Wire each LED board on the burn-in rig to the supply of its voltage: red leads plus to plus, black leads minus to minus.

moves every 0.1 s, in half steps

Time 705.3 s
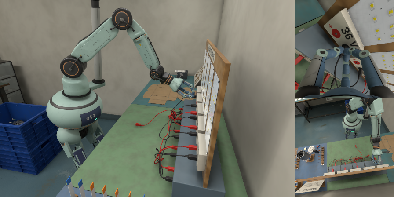C523 R563598481584548476498457410003t500489645i503502642m492510646e464494486

Rt500499500i501501500m499501500
R500500500500504500500t500497500i503502501m497502500
R493496502500516500500t500495500i507504501m495502500
R485490507501530503500t500489500i513507503m490502500
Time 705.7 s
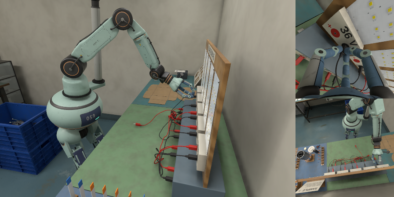C523 R562597481582548469491458410012t500484646i507505643m488512646e464494487

R475486510501536503500t500489500i512507503m491501500
R467484509501538503500t500498501i506503503m497498500
R460482509501538503500t500503501i502501502m501497500
R456482509500538504500
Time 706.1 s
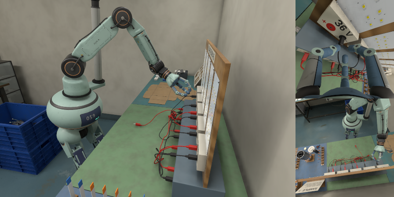C523 R554593482570550449468458415023t500480647i516509646m483511647e462492495

R452486508500538504500i500500501
R451488505503538503500
R450490503503538503500
R450492503501538503500
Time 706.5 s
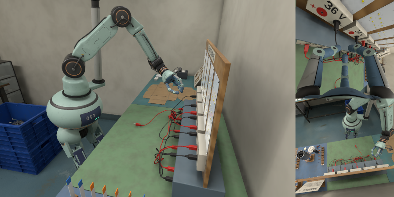C523 R542591483552553433446459426022t500481647i516509647m484510646e460491500

R451496501501538503500
R449498498501538503500
R450502496502538501500
R450506496502538501500
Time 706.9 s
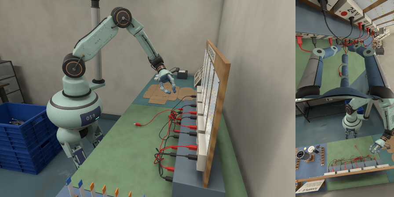C523 R530591482531554422429459443022t500481647i516509647m484510646e460491503

R453510495501538503500
R453512493503540503500
R454514491504538501500
R455518489502538501500
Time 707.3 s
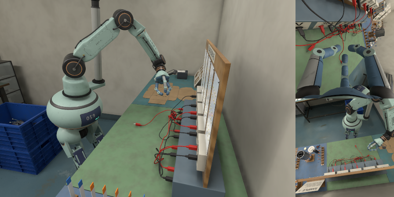C523 R519594480508556418416459464022t500481647i516509647m484510646e462494505

R456522488502538501500
R458524486504538501500
R460526487504536501500
R463530486502538501500
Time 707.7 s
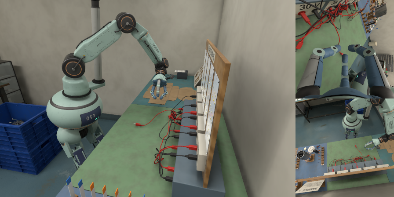C523 R509599478484558420409460488022t500481647i516509647m484510646e465498503

R463532484502538501500
R465534485503536499500
R468536484503536499500
R470540482504538500500
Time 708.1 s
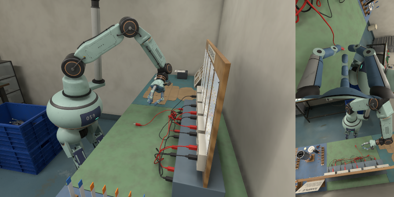C523 R501607474463560429409460513022t500481647i516509647m484510646e470504500

R475542482504538500500
R477542481502536501500
R480544480503536499500
R482544480503536499500
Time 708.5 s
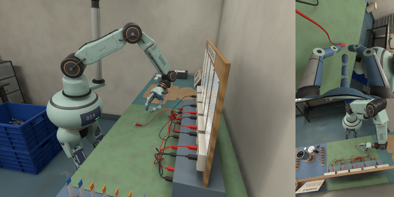C523 R496617471445561443416460537022t500481647i516509647m484510646e475511494

R484544481503538499500
R487544482503536499500
R491538484503536497500
R494530487501536496500
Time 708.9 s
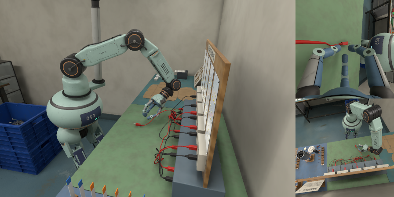C523 R493626468432563461429460559022t500481647i516509647m484510646e479519486

R496524488501536498500
R499518491503534499500
R500510496503522499500
hold
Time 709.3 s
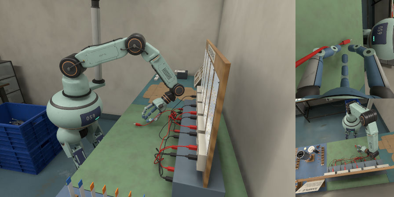C523 R492629466427563476442460571022t500481647i516509647m484510646e480524479

R500500500
hold
R496500499
R476500491498502499500
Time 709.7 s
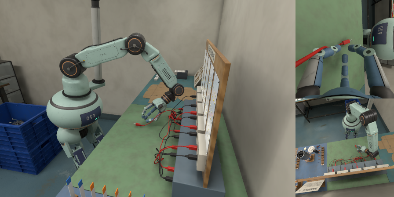C523 R492629466427564476442460571022t500481647i516509647m484510646e480524479

R455504483498504499500
R457514484
R470526489500502500500
R479526494
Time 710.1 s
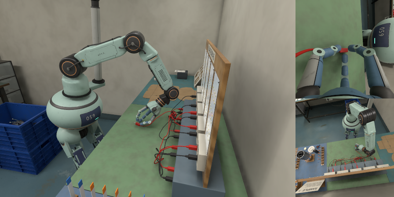C523 R483633463426564477444461573022t500481647i516509647m484510646e479521476

R482520496
R487512495
R491508496t500505500i495497500m504497500
R494506498
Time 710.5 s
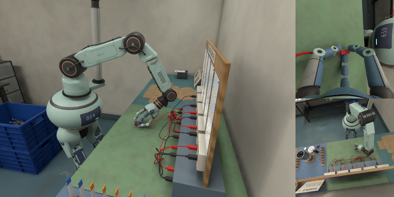C523 R481636462426564477444461573018t500483647i514508647m485509647e479522475

R498506499t500503500i495497500m501499500
Rt500501499i498499499m502498499
R497506501t500506497i493496496m508494496
Rt500509496i489494493m513491493
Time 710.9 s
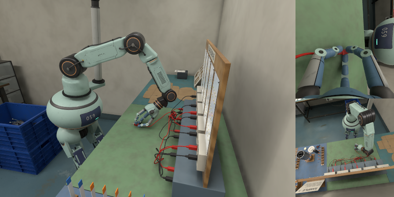C523 R481636462426564477443461573013t500485646i510506646m486510647e479523475

R499506502t500511495i488493492m515490491
Rt500510496i491495494m514490492
R500502500t500507497i495497497m511491493
R502496501t500503499i499499500m506494496
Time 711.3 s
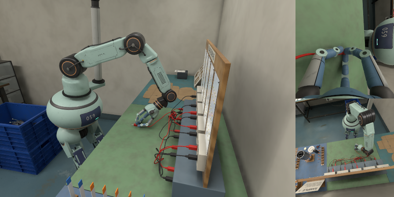C523 R481636462426564477444461573007t500487645i505503643m487510646e480523475

R502488501
R506478502t500504498m507494496
R507472503t500506497i498499499m508493495
R506480502i497499498m509493495
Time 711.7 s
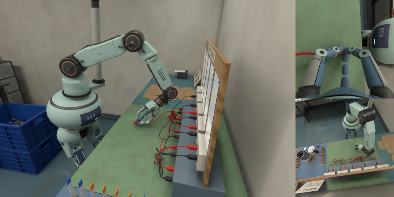C523 R482631463427564477443461573007t500487646i505503643m488509646e479520476

Rt500505498i499500500m507494497
Rt500504498m506494497
hold
hold
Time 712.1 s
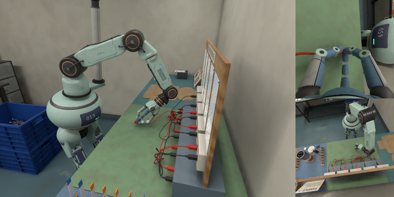C523 R482631463426564477444461573007t500486646i505503643m488509647e478519476

R500500494500484500500
R499500485499470502500
R502496477497466501500
R503494469498464499500
